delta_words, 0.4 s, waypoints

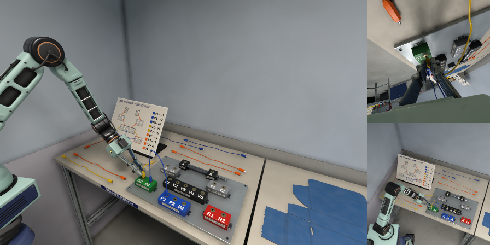R -194 537 674, 66 70 -27, 49 -13 86, 13. Base. Camera 617, 1 39 92, 100 -2 0

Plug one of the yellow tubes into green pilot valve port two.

R down 12 close 7
